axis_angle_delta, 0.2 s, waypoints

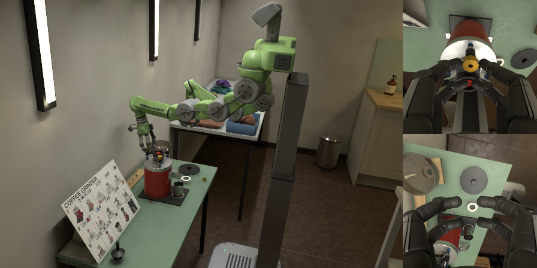R 473 -266 1019, 0 0 -100, -98 -21 0, 20, tips 19 -18 131, 18 18 130, -18 18 130, -18 -18 130. L 593 61 995, -27 -2 -96, 6 -100 0, 26, tips 18 21 147, 18 -21 147, -18 -10 143, -18 11 143. Base. Camera -52 1595 1811, 21 -89 -40, -96 -26 7

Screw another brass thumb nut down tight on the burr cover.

right position: 0.0 0.0 0.0; gripper: 2.0; thumb: 0.0 0.0 0.0; index: 0.0 0.0 0.0; middle: 0.0 0.0 0.0; ring: 0.0 0.0 0.0
left position: 0.2 -0.7 0.0; rotation: 0.00 0.00 1.00 31.0; gripper: 2.5; thumb: 0.0 0.0 0.0; index: 0.0 0.0 0.0; middle: 0.0 -0.9 0.3; ring: 0.0 0.8 0.3
base: 0.0 0.0 0.0
